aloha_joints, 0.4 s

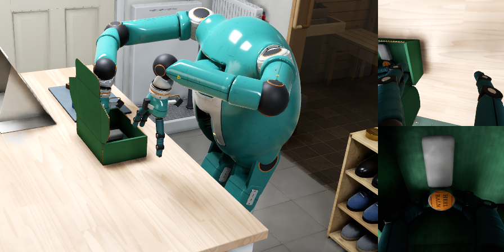R joints 88 34 -73 83 77 -83 -24, 531 -39 23, 15 1 -99, -2 100 1, 44, tips 0 -31 145, 12 31 146, -12 30 146. L joints 82 73 -60 109 97 -84 -36, 460 220 134, 10 -16 -98, 1 99 -16, 126, tips 0 75 145, 12 -74 147, -12 -74 146. Torso joints 478. Base. Camera 1115 1517 900, -47 -77 -44, -87 49 7
[1.438, 1.276, -1.039, 1.902, 1.698, -1.465, -0.620, 1.00, 0.000, 0.075, 0.145, 0.012, -0.074, 0.147, -0.012, -0.074, 0.146, 1.538, 0.598, -1.270, 1.448, 1.336, -1.442, -0.419, 0.35, 0.000, -0.031, 0.145, 0.012, 0.031, 0.146, -0.012, 0.030, 0.146, 0.478, 0.000, 0.000, 0.000]

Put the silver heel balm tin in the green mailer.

[1.439, 1.276, -1.039, 1.902, 1.699, -1.466, -0.619, 1.00, 0.000, 0.075, 0.145, 0.012, -0.074, 0.146, -0.012, -0.074, 0.146, 1.538, 0.598, -1.271, 1.449, 1.335, -1.443, -0.418, 0.44, 0.000, -0.038, 0.146, 0.012, 0.037, 0.147, -0.012, 0.036, 0.147, 0.477, 0.000, 0.000, 0.000]
